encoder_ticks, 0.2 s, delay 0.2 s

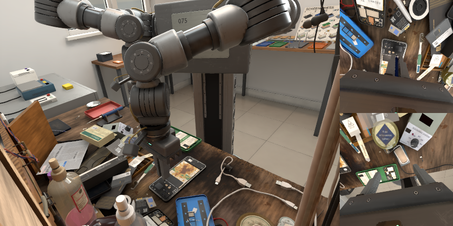R joints 108 19 -108 135 -70 4 48, 370 -140 92, 0 0 -100, -41 -91 0, 88. L joints 98 -5 -112 69 -71 15 -41, 571 8 44, 1 0 -100, -43 -90 0, 8. Torso joints 624. Base. Camera 912 215 425, -80 -39 -47, -38 92 -11
3280,2265,823,3589,1255,2095,2599,88,3163,1995,770,2831,1239,2221,1583,8,624,0,0,2048

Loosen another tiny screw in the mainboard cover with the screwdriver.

3279,2265,823,3586,1255,2095,2597,88,3157,1995,773,2825,1235,2216,2030,0,624,0,0,2048
